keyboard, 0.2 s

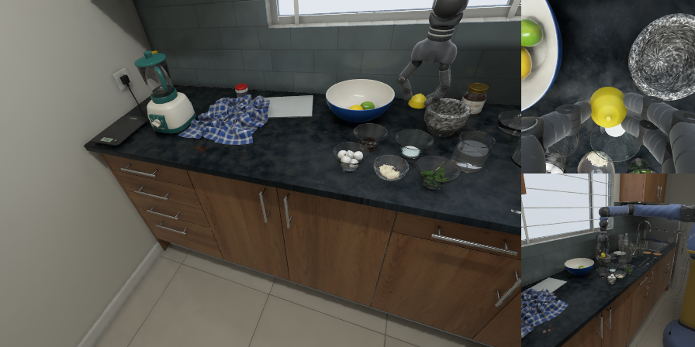R 445 487 838, -6 100 1, 87 6 -49, 36, tips 0 -31 176, 15 27 178, -15 28 178. Camera 641, -9 66 74, 99 14 0

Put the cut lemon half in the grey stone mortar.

> d46 f8 w7 k1 l2 x14
